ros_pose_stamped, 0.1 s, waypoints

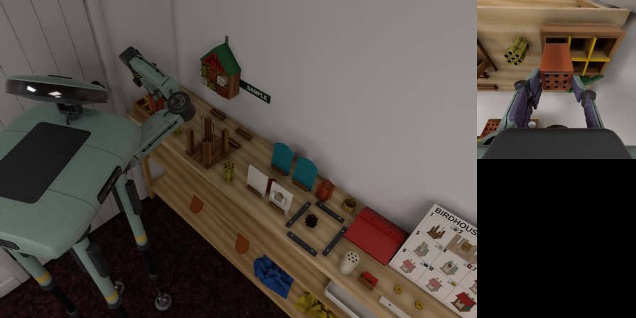R 746 42 206, 31 -18 -93, 49 87 0, 51. Base. Camera -479 -611 1187, 67 11 -73, 22 -97 6
pose: {position: {x: 0.7463, y: 0.0417, z: 0.2057}, orientation: {x: 0.248, y: 0.952, z: -0.047, w: 0.175}}
gripper: {position: 0.0514}
base: {forward: 0.0000, left: 0.0000, turn_left: 0.000}

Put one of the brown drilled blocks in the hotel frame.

pose: {position: {x: 0.7429, y: 0.0406, z: 0.1858}, orientation: {x: 0.248, y: 0.952, z: -0.047, w: 0.175}}
gripper: {position: 0.0418}
base: {forward: 0.0001, left: -0.0003, turn_left: 0.000}
